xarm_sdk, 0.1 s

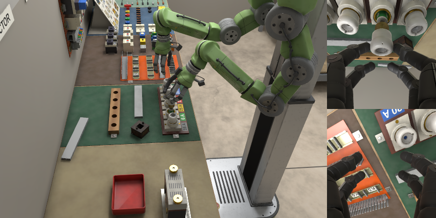R 430 -198 113, 0 0 -100, 39 92 0, 60, tips 19 -38 147, 18 38 147, -18 38 147, -18 -38 147. L 424 53 132, 56 0 -83, 0 100 0, 33, tips 18 25 147, 18 -25 147, -18 -18 146, -18 19 146. Base. Camera 549 1083 927, -8 -76 -64, -100 8 2
right.set_servo_cartesian([430.3, -197.9, 113.1, -179.7, -0.1, 156.9])
right.set_gripper_position(404)
right.move_thumb(18.6, -37.9, 146.6)
right.move_index(18.4, 38.1, 146.7)
right.move_middle(-18.4, 37.7, 146.7)
right.move_ring(-18.4, -37.9, 147.1)
left.set_servo_cartesian([424.4, 52.8, 132.0, 179.9, 34.2, 179.8])
left.set_gripper_position(225)
left.move_thumb(18.4, 24.5, 146.8)
left.move_index(18.4, -24.8, 146.9)
left.move_middle(-18.4, -18.4, 145.6)
left.move_ring(-18.4, 18.7, 145.7)
base.move(0.0, 0.0, 0.0)

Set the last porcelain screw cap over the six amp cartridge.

right.set_servo_cartesian([430.2, -198.0, 113.2, -179.7, -0.1, 156.9])
right.set_gripper_position(408)
right.move_thumb(18.5, -38.2, 146.6)
right.move_index(18.4, 38.4, 146.8)
right.move_middle(-18.4, 37.7, 146.9)
right.move_ring(-18.4, -38.3, 147.1)
left.set_servo_cartesian([424.6, 53.5, 129.4, 179.9, 34.3, 179.9])
left.set_gripper_position(120)
left.move_thumb(18.4, 18.5, 144.9)
left.move_index(18.4, -14.8, 143.9)
left.move_middle(-18.4, -14.4, 144.6)
left.move_ring(-18.4, 14.7, 144.7)
base.move(0.1, 0.0, 0.0)
